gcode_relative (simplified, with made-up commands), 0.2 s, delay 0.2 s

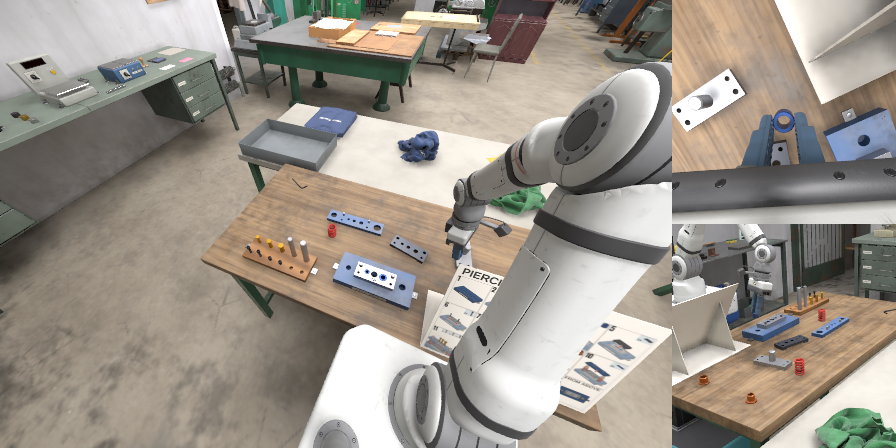R 476 -6 172, -8 -25 -96, -95 30 0, 21. Base. Camera -8 182 766, 56 26 -79, 42 -91 0

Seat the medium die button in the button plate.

G91 G1 X-21.9 Y41.4 Z6.1 A-0.1 B-0.1 C7.3 S0.0
